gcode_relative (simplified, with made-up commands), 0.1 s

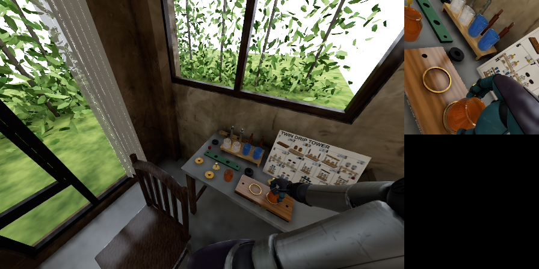R 335 -294 845, 0 -1 -100, 98 -20 1, 52, tips 15 11 125, 24 77 126, 6 78 126, -10 42 56, -22 41 51. Base. Camera 26 140 1529, 78 -11 -62, -14 -99 0

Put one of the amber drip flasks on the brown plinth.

G91 G1 X0.1 Y-0.3 Z6.3 A0.0 B0.0 C0.0 S62.2
M100 (thumb) 0.0 -3.8 0.0
M100 (index) 0.1 5.8 0.1
M100 (middle) 0.0 5.3 0.0
M100 (ring) -0.4 0.2 1.3
